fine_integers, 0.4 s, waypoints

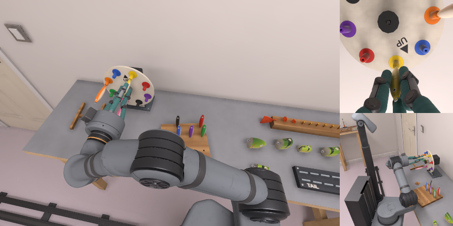R 274 581 246, 92 38 0, -38 90 -20, 16. Base. Camera -2 207 668, 51 33 -79, 55 -84 0
27404,58145,24589,-4645,15032,1492,1566,0,0,0

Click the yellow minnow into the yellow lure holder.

28857,58555,24394,-4624,15048,1455,0,-1,-2,2
